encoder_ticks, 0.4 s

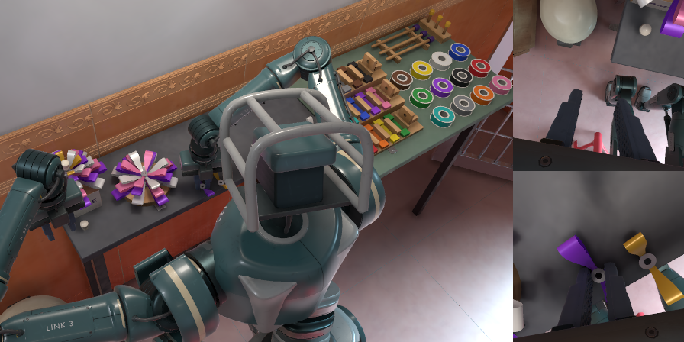R joints 112 24 -119 117 -80 64 -70, 365 -70 792, 0 0 -100, -41 -91 0, 15. L joints 131 73 -109 123 -70 100 -133, 340 305 949, 1 0 -100, -6 -100 0, 35. Torso joints 255. Base. Camera -297 422 1943, 42 -44 -79, -61 -78 11
3318,2319,695,3374,1142,2781,1247,15,3536,2878,806,3452,1257,3186,537,35,255,0,0,2048

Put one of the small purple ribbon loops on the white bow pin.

3373,2339,753,3371,1222,2845,1228,13,3536,2878,806,3452,1257,3185,536,35,255,0,0,2048
